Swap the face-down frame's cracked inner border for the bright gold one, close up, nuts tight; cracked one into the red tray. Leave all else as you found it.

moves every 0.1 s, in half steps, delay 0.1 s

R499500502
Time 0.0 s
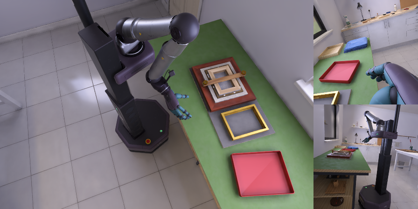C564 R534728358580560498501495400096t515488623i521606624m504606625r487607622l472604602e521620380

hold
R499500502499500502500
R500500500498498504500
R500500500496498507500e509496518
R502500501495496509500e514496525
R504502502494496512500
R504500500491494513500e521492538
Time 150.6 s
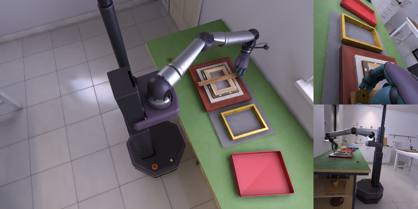C564 R628768438499600500470500405023t515526624i524564625m507564625r490541565l479539559e555693433

R499498497501432498500i499492498r500500497
R496498498501394498500t501513497r500500497l501501497
R496498498500374500500t501514496m500493497
R497498496498366499500t501516496i498491498m500492497r500500497l500500498
R497498496498364499500t501518495i498490497m500491496r500500497l500500498
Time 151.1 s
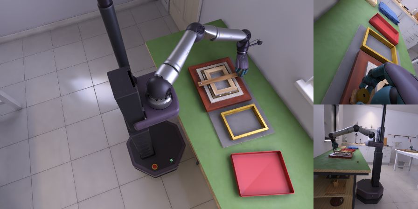C564 R629768438499600501529501404022t515527624i524564625m506563625r490541561l479540555e537679444

R497498496499366497500l500500498
R497498496501370498500r500501497l500501498
R497498496501382498500m500492497
R496498496501394498500
R495500497501408498500r499501499l500501499
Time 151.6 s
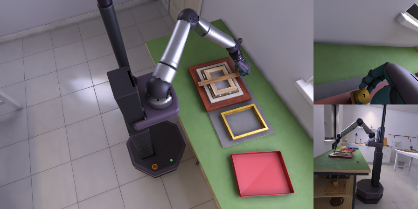C564 R629768438499600500595501468021t516527624i524564625m506563625r491541557l479540552e535658436

R495500497501418498500
R495500497500426500500
R497498496500432500500
R497498496502436501500
R497500496502440501500t499516495i498488496r500501499
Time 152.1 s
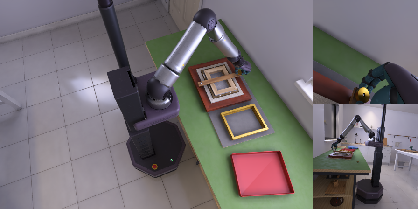C564 R629768438500600499597500525021t516528624i524565626m506564625r490542556l478541551e552646411

R497500496502444501500
R495500497502446501500
R496500496502448501500
R496500496502448501500
R497500496501448503500
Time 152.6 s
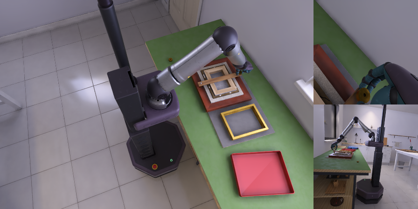C564 R628768438500600499578500562021t514528624i525564625m505564625r490543556l478541551e567648382

R497498496501448503500
R497498496504446502500
R497498496504444502500
R497498496504438502500
R497498496502426501500t504516496i498490497m501489496
